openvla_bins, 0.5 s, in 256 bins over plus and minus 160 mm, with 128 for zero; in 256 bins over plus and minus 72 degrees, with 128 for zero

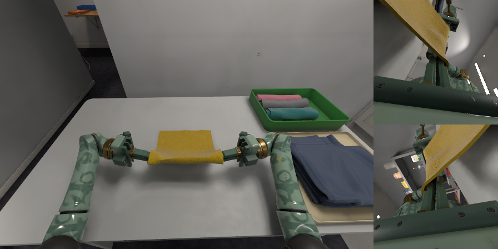R 103 108 481, -98 19 -8, 9 71 70, 5. L -112 109 484, 98 19 -5, 10 -70 -70, 4. Base. Head 0 45. Camera 523, 0 -71 -71

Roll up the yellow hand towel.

128 146 131 161 129 122 16 128 146 131 160 127 134 0 128 128 128 128 128
